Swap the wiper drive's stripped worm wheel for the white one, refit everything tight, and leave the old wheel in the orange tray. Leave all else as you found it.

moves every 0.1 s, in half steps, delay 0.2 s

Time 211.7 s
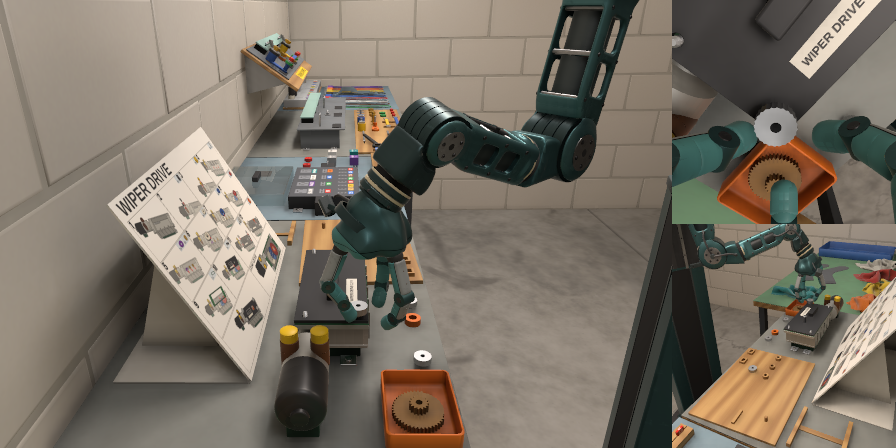C524 R512594395500600500597501524042t500470653i525514652m475515653e582552436

R491502510502602499500t500505499
R502502510502604499500t500506499
R513500505502604499500t500507498
R519500494502604499500
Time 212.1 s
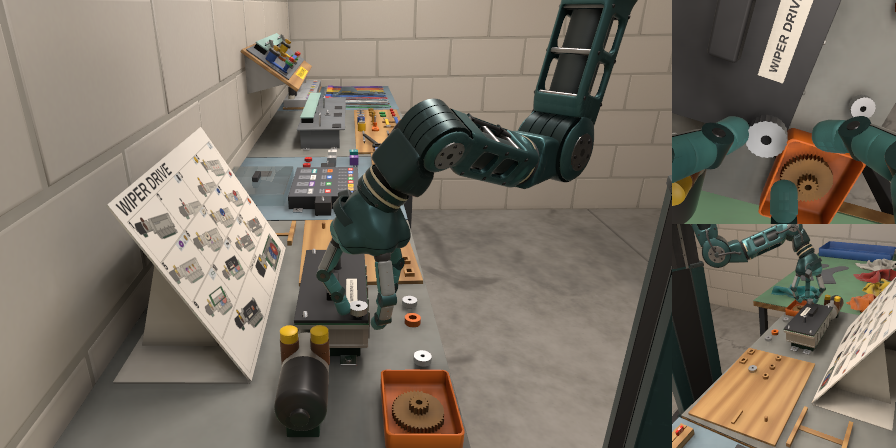C524 R509595396500600499592500461044t500467653i525514652m475515653e575550430

R518498486502590499500t500508498
R510498507502520499500t500508498
R502500530502452499500t500508498
R500498530503450501500
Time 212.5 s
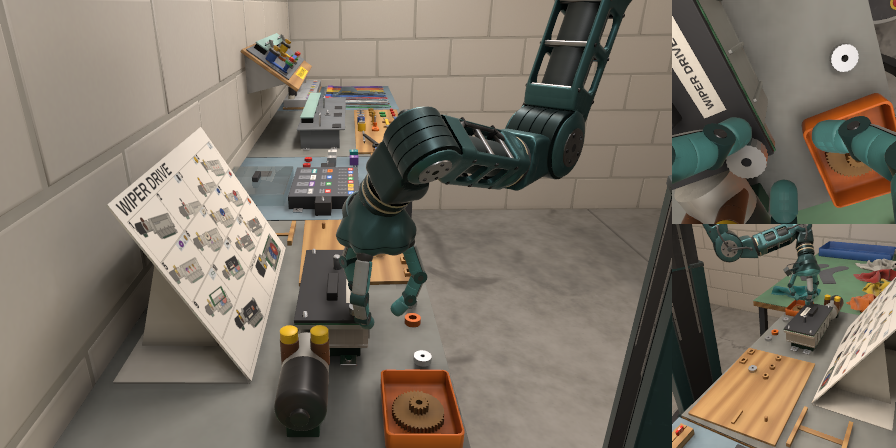C524 R512595396500600499553499415043t500469653i525514652m475515653e570547424

R501498517t500498500
Rt500496501
Rt500496501
hold
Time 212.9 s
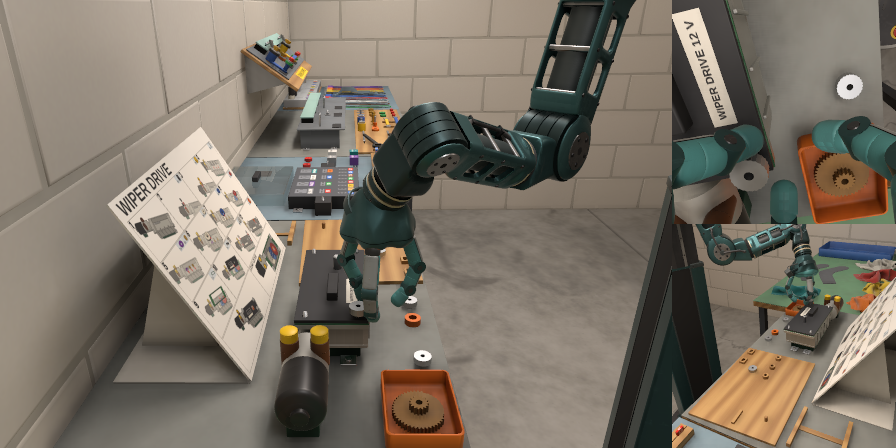C524 R512595400500600500572500431038t500476651i525514652m475515653e575550429

hold
Rt500499500
hold
R500500500
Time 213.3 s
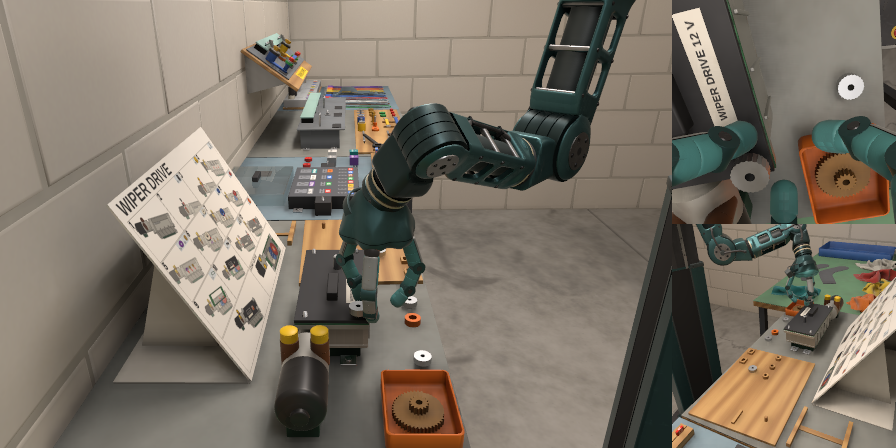C524 R512595400500600500572501431041t500472652i525514652m475515653e575550429

hold
hold
R475500493499458498500
R457500486499418498500
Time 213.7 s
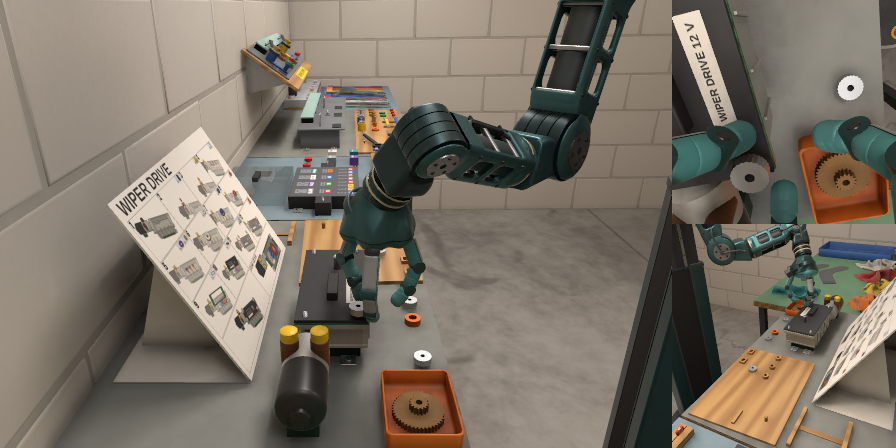C524 R512595400500600500572500430041t500471652i525514652m475515653e575550429

R473498473500402500500
R504500463498402501500
R528500483498402501500
R535500511498414501500
